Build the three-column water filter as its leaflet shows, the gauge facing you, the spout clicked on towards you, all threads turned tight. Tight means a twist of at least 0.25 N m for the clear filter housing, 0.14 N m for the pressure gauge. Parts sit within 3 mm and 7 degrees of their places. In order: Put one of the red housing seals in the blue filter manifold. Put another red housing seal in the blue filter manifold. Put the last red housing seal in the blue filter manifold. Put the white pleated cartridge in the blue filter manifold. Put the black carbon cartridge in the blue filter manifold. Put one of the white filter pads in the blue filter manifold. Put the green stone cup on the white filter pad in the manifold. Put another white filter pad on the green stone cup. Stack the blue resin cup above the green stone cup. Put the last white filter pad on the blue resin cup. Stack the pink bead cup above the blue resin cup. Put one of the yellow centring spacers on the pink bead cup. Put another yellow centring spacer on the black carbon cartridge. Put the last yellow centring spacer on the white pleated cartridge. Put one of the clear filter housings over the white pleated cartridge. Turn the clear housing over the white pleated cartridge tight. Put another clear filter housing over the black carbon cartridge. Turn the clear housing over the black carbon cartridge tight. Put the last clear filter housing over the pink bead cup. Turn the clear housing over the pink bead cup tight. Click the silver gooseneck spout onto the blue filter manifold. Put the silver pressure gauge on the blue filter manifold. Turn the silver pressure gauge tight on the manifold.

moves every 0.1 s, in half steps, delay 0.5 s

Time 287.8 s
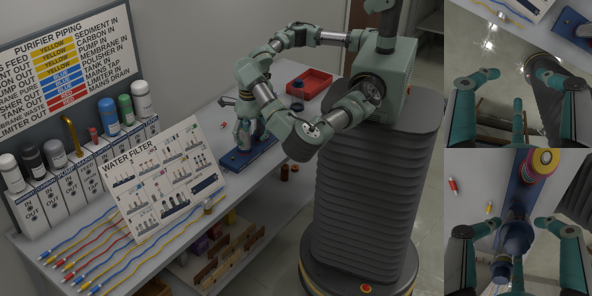C537 R525761659500600501575500434064t500460647i534520646m465520647e568703715 L509723564500600500477499597069t500543647i537479647m463479647e545689509

R503496503498368499500
R502496501500368500500
R503498500500368500500
R503498500500368500500
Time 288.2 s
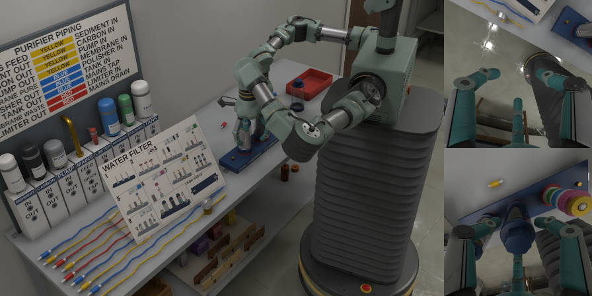C537 R525761659500600501600500501064t500460647i534520646m465520647e568698715 L509723564500600500477499597069t500543647i537479647m463479647e545689509

R504498501498368499500
R503496503500368500500
R503496503499366502500
R504496501500366500500
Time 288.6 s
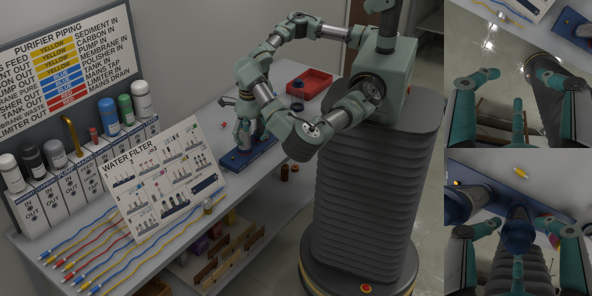C537 R525761659500600500558500582064t500460647i534520646m465520647e568693714 L509723564500600500477499597069t500543647i537479647m463479647e545689509

R504496501500368500500e498492493
R503498500500368500500
R502498501500392500500
R502498501500436500500
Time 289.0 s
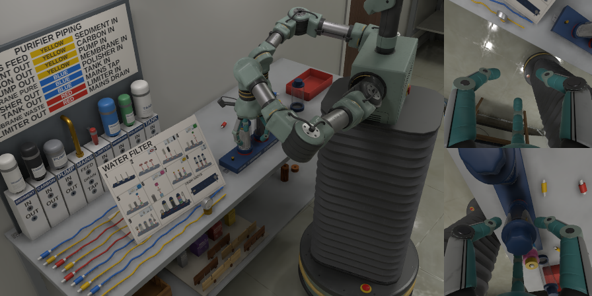C537 R525761659500600500478500598064t500460647i534520646m465520647e568689713 L509723564500600500477499597069t500543647i537479647m463479647e545689509

hold
hold
hold
Rt500505500i497498501m504498500
